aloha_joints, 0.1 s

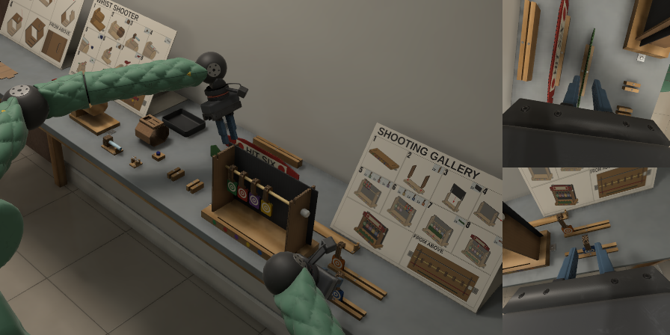R joints 83 73 -77 135 -136 74 69, 705 -341 103, 80 -4 -60, -6 -100 0, 32. L joints 98 34 -91 68 -67 83 -59, 972 187 103, -2 -37 -93, -100 5 0, 24. Torso joints 463. Base. Camera -215 -821 1124, 64 50 -58, 64 -77 4
[1.706, 0.595, -1.589, 1.190, -1.167, 1.457, -1.031, 0.22, 1.456, 1.276, -1.342, 2.352, -2.366, 1.292, 1.210, 0.29, 0.463, 0.000, 0.000, 0.000]

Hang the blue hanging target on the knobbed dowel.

[1.706, 0.595, -1.589, 1.190, -1.166, 1.457, -1.032, 0.22, 1.441, 1.263, -1.347, 2.330, -2.385, 1.279, 1.209, 0.29, 0.463, 0.000, 0.000, 0.000]
